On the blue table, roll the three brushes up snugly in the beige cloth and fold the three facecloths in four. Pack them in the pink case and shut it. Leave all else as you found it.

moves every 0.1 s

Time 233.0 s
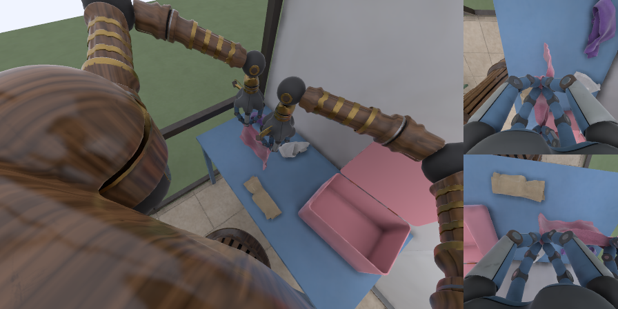C558 R544648355500600500509500600012t500487678i514503678m501518675r488503677e626578290 L519648391500600500518500598010t500515679i514499679m498486679r484501680e424535379 E535558

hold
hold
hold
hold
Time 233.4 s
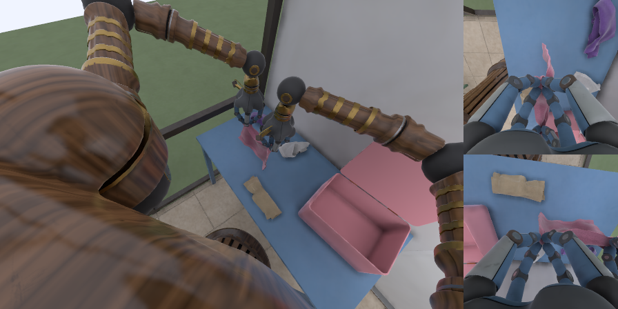C558 R544648355500600500509500600012t500487678i514503678m501518675r488503677e626578290 L519648391500600500518500598010t500515679i514499679m498486679r484501680e424535379 E535558

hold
R501502500 L501506500
R503505500 L503514501
R504507501 L503517501
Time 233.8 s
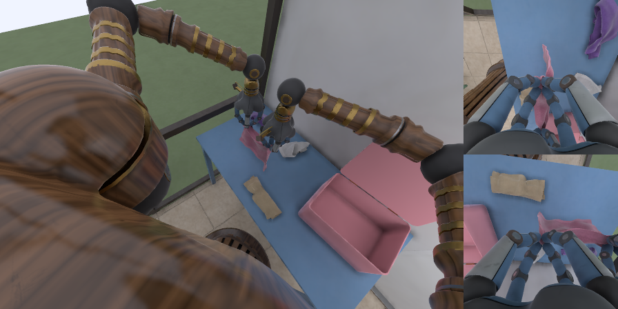C558 R545650356500600500509500600012t500487678i514503678m501518675r488503677e626579290 L520653392500600500518500598010t500515679i514499679m498486679r484501680e425538380 E535558

R504507501 L503516502e508513505
R504506500 L503516502
R503505499 L503516501
R503506500 L503516500
